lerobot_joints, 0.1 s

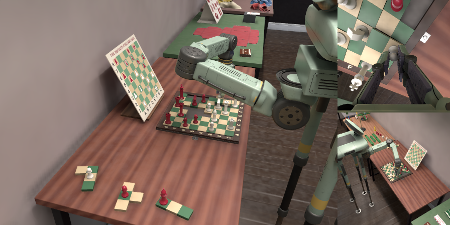R joints 8 104 92 106 77 85 -139, 455 -427 70, 0 0 -100, 44 -90 0, 15. Torso joints 618. Base. Camera 432 868 731, 18 -83 -53, -98 -22 1
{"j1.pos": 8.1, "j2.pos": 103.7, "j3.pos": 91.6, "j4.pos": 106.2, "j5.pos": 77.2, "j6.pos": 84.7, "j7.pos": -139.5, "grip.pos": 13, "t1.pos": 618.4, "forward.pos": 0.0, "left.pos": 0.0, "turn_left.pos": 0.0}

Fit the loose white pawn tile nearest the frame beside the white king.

{"j1.pos": 8.3, "j2.pos": 103.3, "j3.pos": 92.1, "j4.pos": 106.5, "j5.pos": 77.7, "j6.pos": 84.2, "j7.pos": -139.3, "grip.pos": 0, "t1.pos": 618.4, "forward.pos": 0.0, "left.pos": 0.0, "turn_left.pos": 0.0}
